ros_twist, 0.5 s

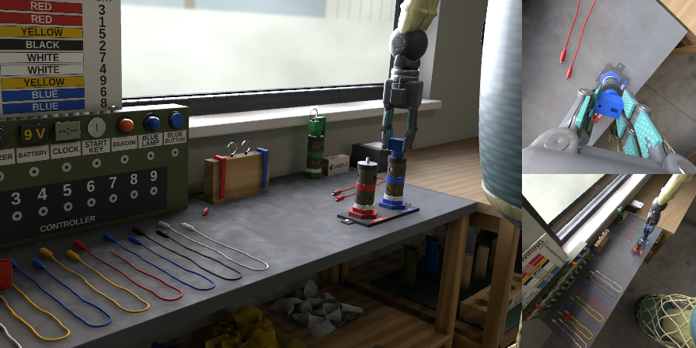R 514 -544 168, 0 0 -100, -99 -12 0, 36. Base. Camera 5 784 423, 54 -80 -24, -82 -57 5

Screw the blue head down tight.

twist: {linear: {x: 0.000, y: -0.003, z: 0.002}, angular: {x: 0.00, y: 0.00, z: -0.74}}
gripper: {position: 0.026}
cmd_vel: {linear: {x: 0.000, y: 0.000}, angular: {z: 0.000}}
